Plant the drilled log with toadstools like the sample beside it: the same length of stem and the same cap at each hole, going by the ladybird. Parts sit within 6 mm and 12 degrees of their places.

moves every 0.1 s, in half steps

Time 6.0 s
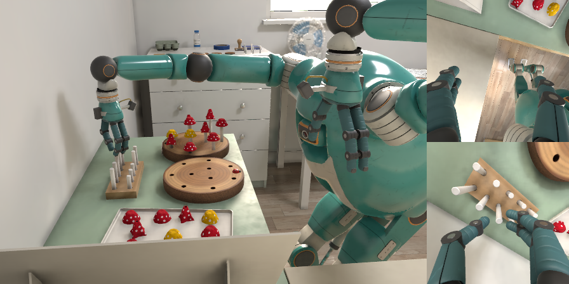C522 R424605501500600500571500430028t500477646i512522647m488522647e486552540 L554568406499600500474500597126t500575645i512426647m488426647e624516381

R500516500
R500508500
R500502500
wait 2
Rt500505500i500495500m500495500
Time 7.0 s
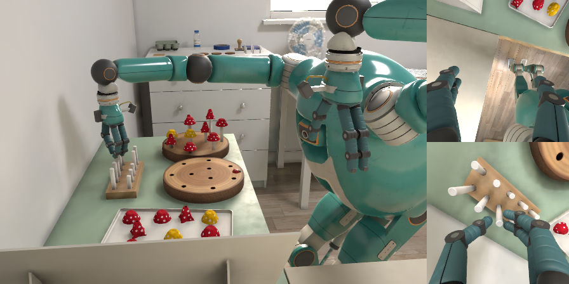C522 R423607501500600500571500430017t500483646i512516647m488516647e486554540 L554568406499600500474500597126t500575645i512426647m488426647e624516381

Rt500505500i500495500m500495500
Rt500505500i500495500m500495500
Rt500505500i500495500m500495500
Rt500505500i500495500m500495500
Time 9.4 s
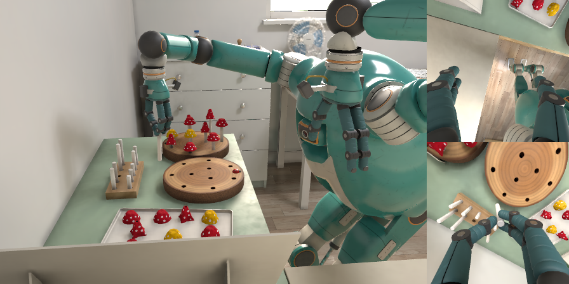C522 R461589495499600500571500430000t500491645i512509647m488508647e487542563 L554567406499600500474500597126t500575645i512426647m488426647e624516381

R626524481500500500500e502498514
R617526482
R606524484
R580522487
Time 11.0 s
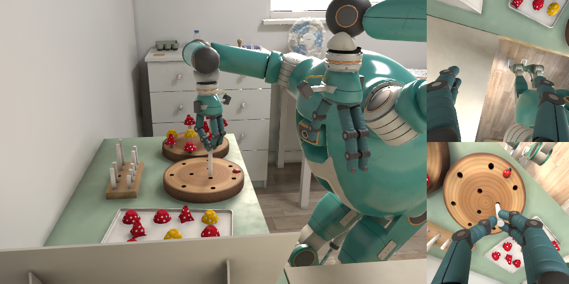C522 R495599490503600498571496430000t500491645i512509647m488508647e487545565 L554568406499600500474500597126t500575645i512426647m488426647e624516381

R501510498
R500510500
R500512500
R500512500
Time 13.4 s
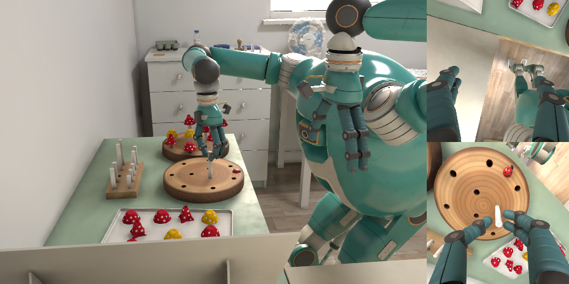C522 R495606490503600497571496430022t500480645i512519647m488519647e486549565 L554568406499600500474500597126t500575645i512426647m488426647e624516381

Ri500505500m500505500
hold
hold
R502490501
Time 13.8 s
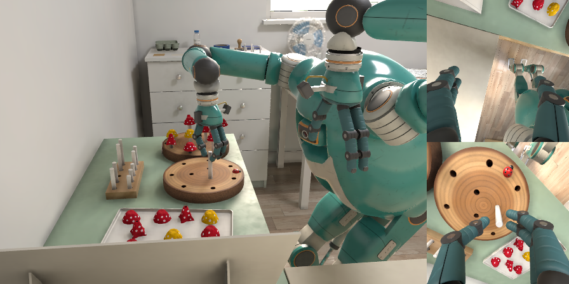C522 R495606490503600497571496430028t500477645i512522647m488522647e486549565 L554568406499600500474500597126t500575645i512426647m488426647e624516381

R502474501
R493456503
R479444505
R448450515
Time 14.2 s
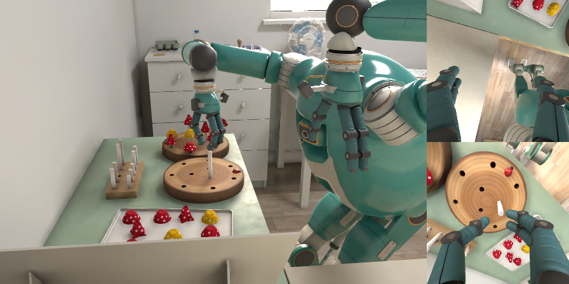C522 R493597490503600497571496430028t500477645i512522647m488522647e487545565 L554568406499600500474500597126t500575645i512426647m488426647e624516381

R412470524
R387488533502500501500
R377500536e502502514
R373506535e499504502
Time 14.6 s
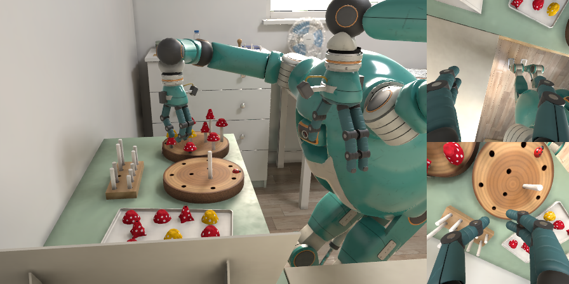C522 R468594498503600498571497430028t500477645i512522647m488522647e487545569 L554568407499600500474500597126t500575645i512426647m488426647e624516381

R373508535502500501500e498508489
R373514535503500502500e496510478
R374518534
R381516531
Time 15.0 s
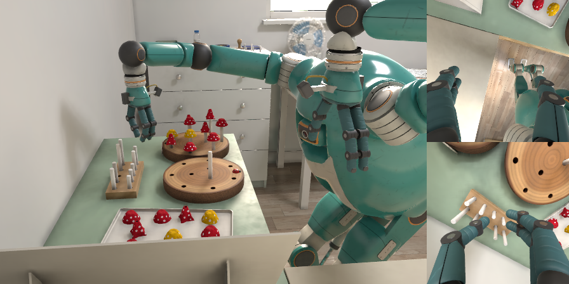C522 R441596506502600499571498430028t500477645i512522647m488522647e486547564 L554568406499600500474500597126t500575645i512426647m488426647e624516381

R389518530
R411514523
R441510515
R465506508502500504500
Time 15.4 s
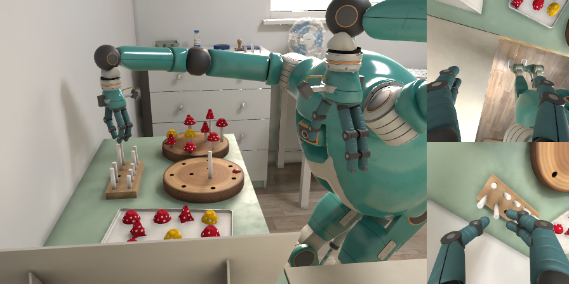C522 R424599511501600499571499430028t500477645i512522647m488522647e485550551 L554568406499600500474500597126t500575645i512426647m488426647e624516381

hold
hold
hold
R500512500t500504500i500494500m500495500
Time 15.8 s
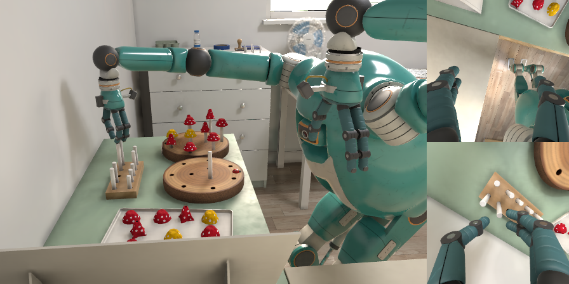C522 R423599511500600500571500430028t500477645i512522647m488522647e485550550 L554568406499600500474500597126t500575645i512426647m488426647e624516381

R501524498
R501532498t500504500i500494500m500495500
R500530500t500504500i500494500m500495500
R500522500t500504500i500494500m500495500
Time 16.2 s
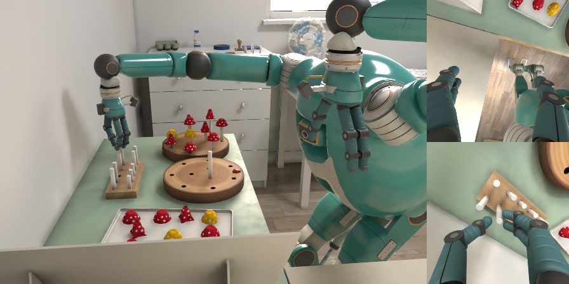C522 R423605511500600500571500430016t500482645i512514647m488515647e485553551 L554568406499600500474500597126t500575645i512426647m488426647e624516381

R500514500t500504501i500494500m500495500
Rt500504501i500494500m500495500
R500502500t500505500i500494500m500495500
Rt500506500i500494500m500495500
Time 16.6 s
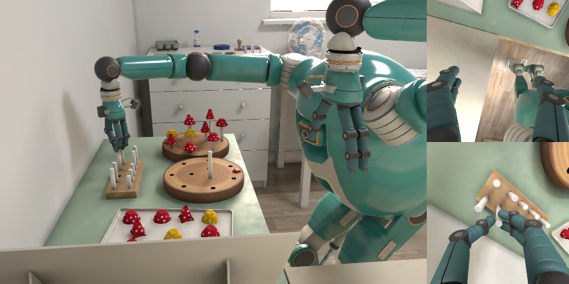C522 R423607511500600500571500430004t500487646i512507647m488510647e485554551 L554568406499600500474500597126t500575645i512426647m488426647e624516381

Rt500506500m500494500
Rt500502499i500498499m500498499
Rt500503498i500497498m500497498
hold
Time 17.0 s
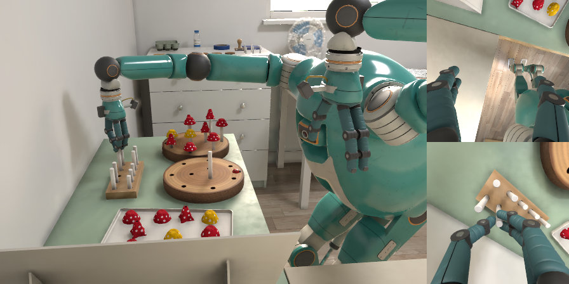C522 R423607511500600500571500430001t500489646i512505647m488509647e485554551 L554568406499600500474500597126t500575645i512426647m488426647e624516381

Rt500505498i500496499m500495498
R500498500
R500482500
R502462497
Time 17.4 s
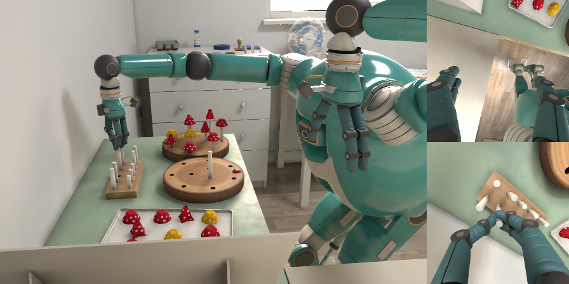C522 R423604511500600500571500430000t500489646i512504647m488509647e485553551 L554568406499600500474500597126t500575645i512426647m488426647e624516381

R514442490
R533432481e505460513
R564440461502500501500e505460528
R595458442
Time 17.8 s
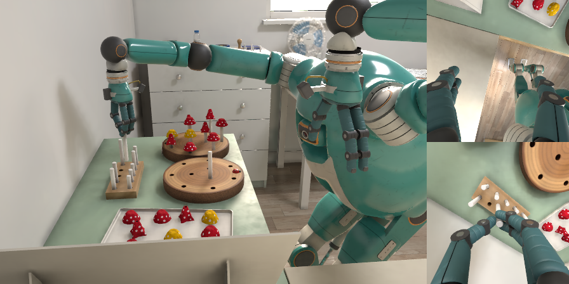C522 R433592504499600501571501430000t500489646i512504647m488509647e486546554 L554568406499600500474500597126t500575645i512426647m488426647e624516381

R610476430
R615488427500500500500
R618502426
R616512428e502498487
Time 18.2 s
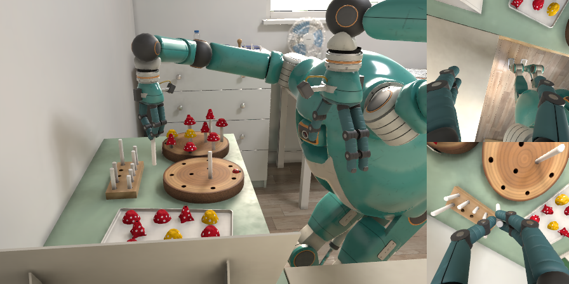C522 R458590489499600501571501430000t500490646i512504647m488509647e486544556 L554568406499600500474500597126t500575645i512426647m488426647e624516381

R609526432498500499500e500502476
R596536440
R565538460
R533530477
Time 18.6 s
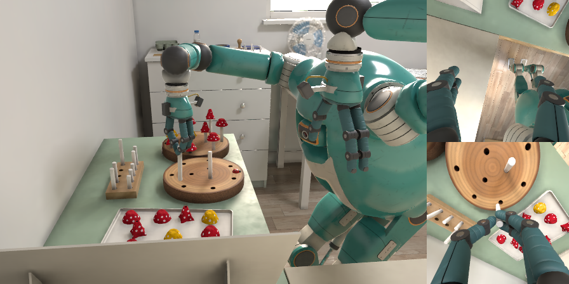C522 R475597478499600500571501430000t500490646i512504647m488509647e486546550 L554568406499600500474500597126t500575645i512426647m488426647e624517381

R514518490
hold
R500500500i500499500
hold
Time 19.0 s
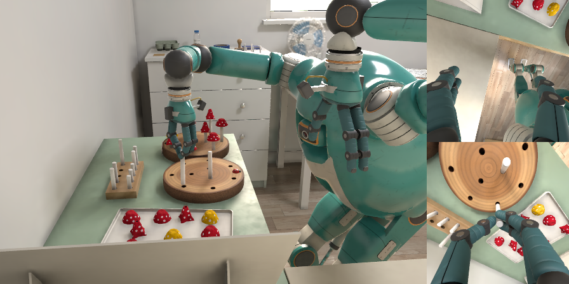C522 R476599477500600500571500430000t500490646i512504647m488509647e486547550 L554568406499600500474500597126t500575645i512426647m488426647e624517381

hold
R500502503
R501504506498500499500
R499508504
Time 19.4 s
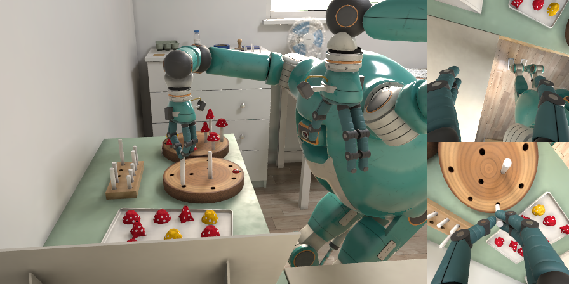C522 R476599478500600499571499430000t500490645i512504647m488509647e486547550 L554568406499600500474500597126t500575645i512426647m488426647e624517381

R499510502
R500512500
R500512500
R500512500
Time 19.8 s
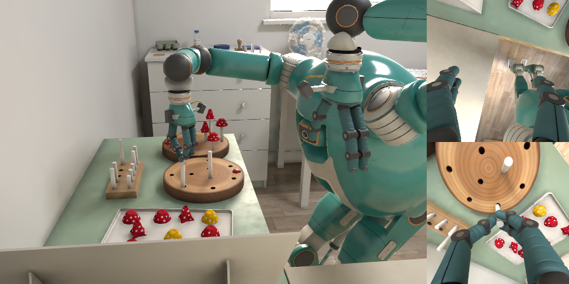C522 R476601478500600499571499430000t500490645i512504647m488508647e486549551 L554568406499600500474500597126t500575645i512426647m488426647e624517381

R500498500i500497499m500496499
hold
hold
hold
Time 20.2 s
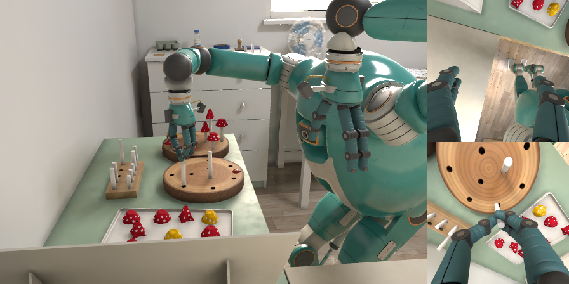C522 R476601478500600499571499430000t500491645i512502647m488508647e486549551 L554568406499600500474500597126t500575645i512426647m488426647e624517381

hold
hold
R500494500
R500488500
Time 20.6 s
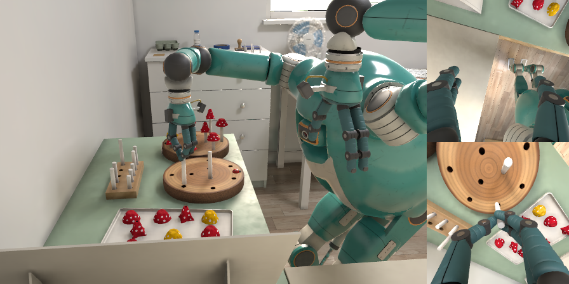C522 R476600478500600499571499430000t500491645i512502647m488508647e486549551 L554568406499600500474500597126t500575645i512426647m488426647e624517381

R500488500
R498492499
R497496498
R498500496
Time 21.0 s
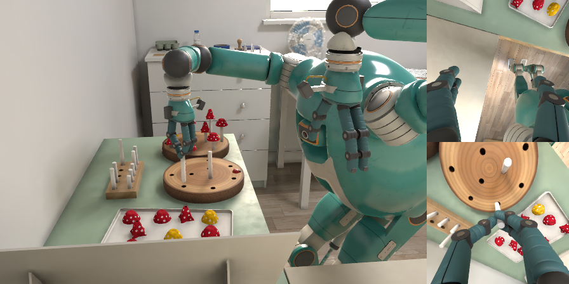C522 R476599477500600499571499430000t500491645i512502647m488508647e486548550 L554568406499600500474500597126t500575645i512426647m488426647e624517381

hold
hold
hold
R500502503496500499500
R500504507488500499500
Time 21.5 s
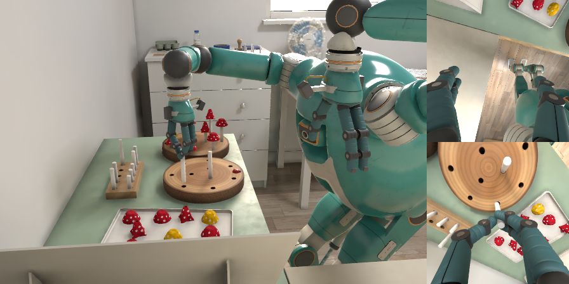C522 R476599477500600498571498430000t500491645i512502647m488508647e486548551 L554568406499600500474500597126t500575645i512426647m488426647e624517381

R500506510486500500500
R499508504
R500512500
R501512498
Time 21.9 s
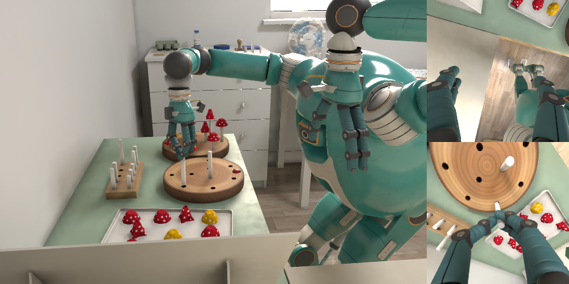C522 R476601478500600492571494430000t500491645i512502647m488508647e485550556 L554568407499600500474500597126t500575645i512426647m488426647e624517381

R500512500
R499512502
R499512502
R500512500
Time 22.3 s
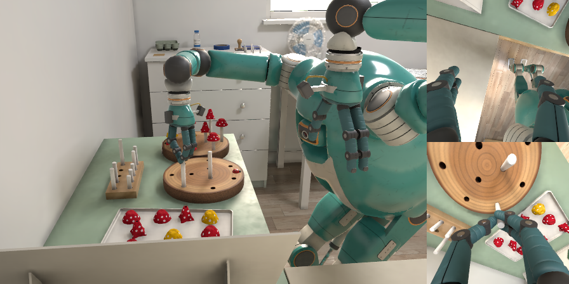C522 R476603478501600492571494430000t500491645i512502647m488508647e485551556 L554568406499600500474500597126t500575645i512426647m488426647e624517381

R500512500
R500510500
R500510500
R500512500
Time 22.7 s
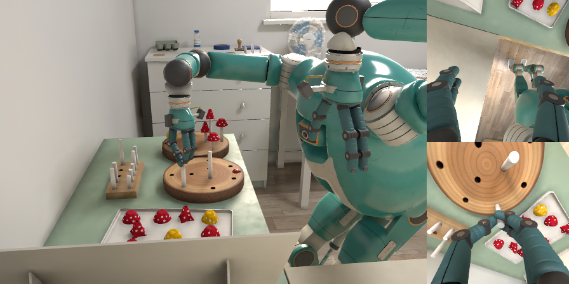C522 R476606478501600492571494430000t500491645i512502647m488508647e485553556 L554568406499600500474500597126t500575645i512426647m488426647e624517381

R500510500
hold
hold
Rt500502499i500501499m500497499
Rt500496500i500508500m500503499
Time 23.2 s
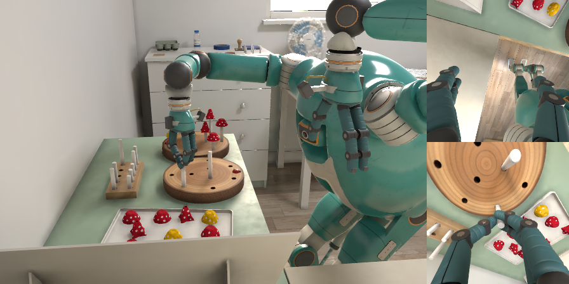C522 R476607478500600492571494430000t500491645i512502646m488508647e485553556 L554568406499600500474500597126t500575645i512426647m488426647e624517381

Rt500489500i500515500m500511499
Rt500487501i500519501m500513500
Ri500518501m500512500
Rt500495500
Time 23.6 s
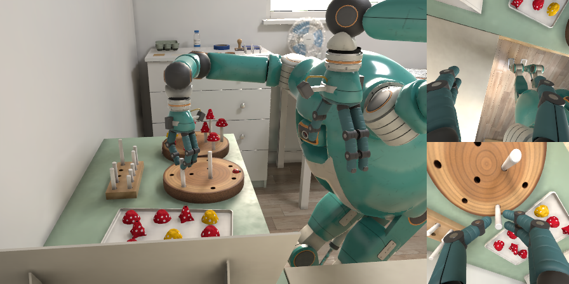C522 R476607478501600492571494430023t500479646i512519646m488520647e485553556 L554568406499600500474500597126t500575645i512426647m488426647e624517381

Ri500504500m500502500
hold
R500494500i500499500
R500480500
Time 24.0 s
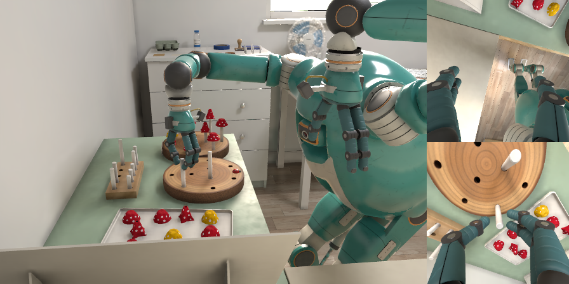C522 R476606478501600492571494430029t500477645i512523647m488522647e485553556 L554568406499600500474500597126t500575645i512426647m488426647e624517381

R494458505i500499500
R482434515e504464508
R462426530e506458516
R437436548503500500500
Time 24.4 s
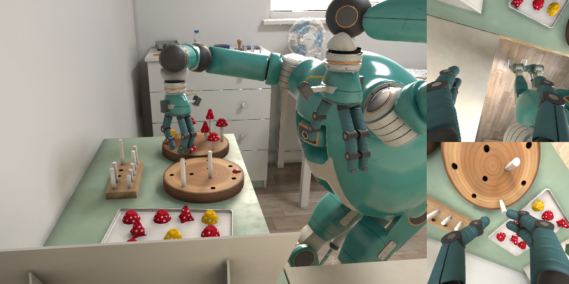C522 R472594481500600492571494430028t500477645i512522647m488522646e486547558 L554568406499600500474500597126t500575645i512426647m488426647e624517381

R418458565
R408488572506500499500
R403506576
R403518576504500501500
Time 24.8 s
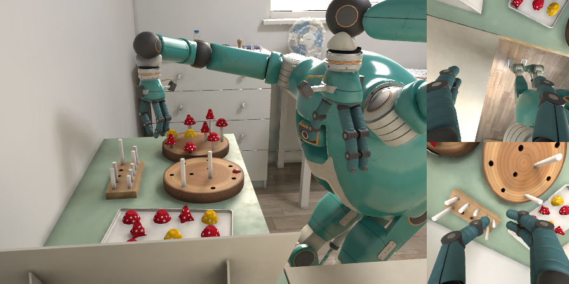C522 R453590496501600495571495430028t500477645i512522647m488522646e486546563 L554568406499600500474500597126t500575645i512426647m488426647e624517381

R404524574506500502500e498504506
R405530573506500502500
R410530569504500501500
R419530563
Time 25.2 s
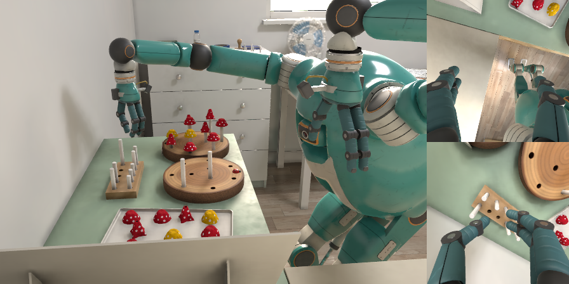C522 R433595513501600498571498430028t500477645i512522647m488522646e486548563 L554568406499600500474500597126t500575645i512426647m488426647e624517381

R434522549503500502500
R458516532
R480510515
R491506506
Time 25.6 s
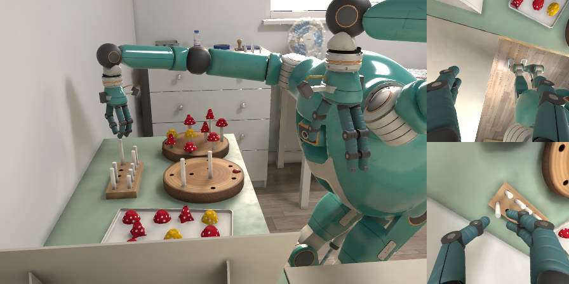C522 R423599521500600499571499430028t500477645i512522647m488522646e485550559 L554568406499600500474500597126t500575645i512426647m488426647e624517381

R497502500
hold
hold
R501512498t500505500i500495500m500495500
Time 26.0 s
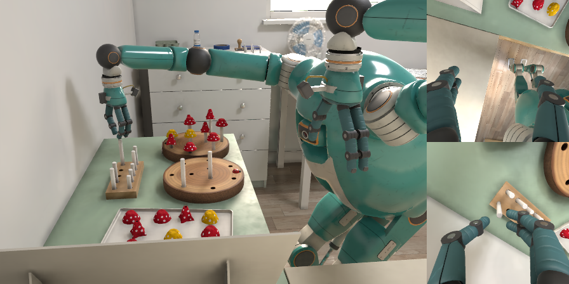C522 R422599521500600500571500430028t500477645i512522647m488522646e485550559 L554568406499600500474500597126t500575645i512426647m488426647e624517381

R501524498501500498500
R501530498i500495500m500495500
R500528500t500505500i500495500m500495500
R500522500i500495500m500495500
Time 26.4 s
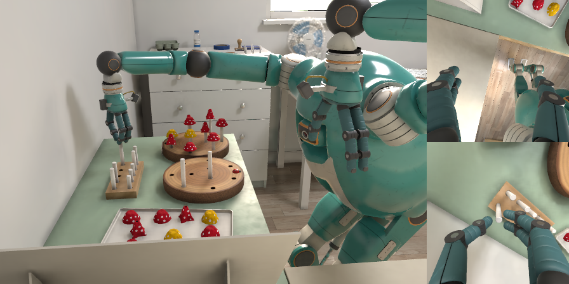C522 R422604520501600500571500430018t500482645i512517647m488517647e485553559 L554568406499600500474500597126t500575645i512426647m488426647e624517381

R502514501t500504500i500495500m500495500
Rt500505500i500495500m500495500
R500502500i500495500m500495500
Rt500505500i500495500m500495500
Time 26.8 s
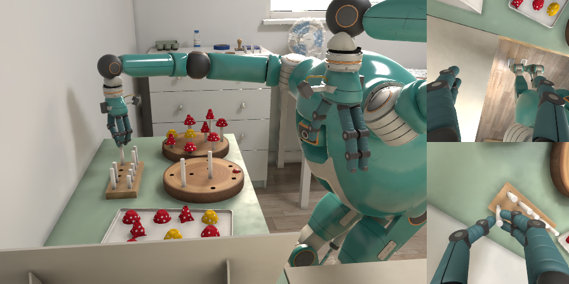C522 R423607521501600500571500430006t500488645i512511647m488511647e485554560 L554568406499600500474500597126t500575645i512426647m488426647e624517381

Rt500505500i500495500m500495500
Rt500499500i500495500m500499500
Rt500502499i500498499m500498499
Rt500503498i500498498m500497498
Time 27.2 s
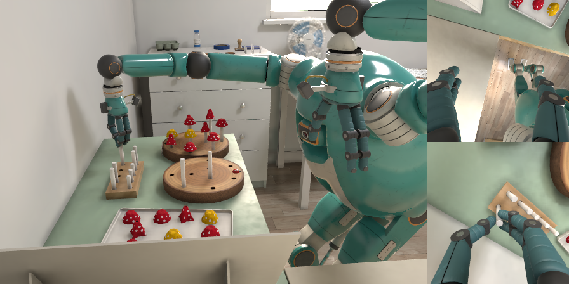C522 R423607521501600500571500430002t500489646i512508647m488509647e485554560 L554568406499600500474500597126t500575645i512426647m488426647e624517381

Rt500505498i500497498m500496498
R500498500i500497499m500497499
R500484500
R500464500
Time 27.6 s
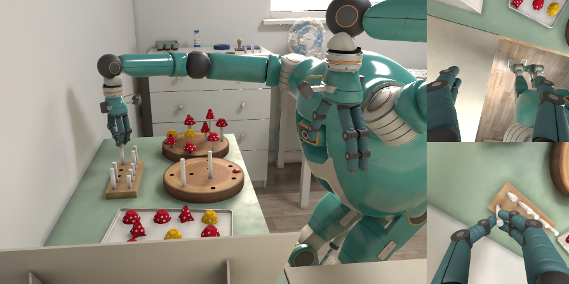C522 R423606521501600500571500430001t500490645i512508647m488508646e485554559 L554568406499600500474500597126t500575645i512426647m488426647e624517381

R504432498
R512410494e507448493
R534410480
R560426466
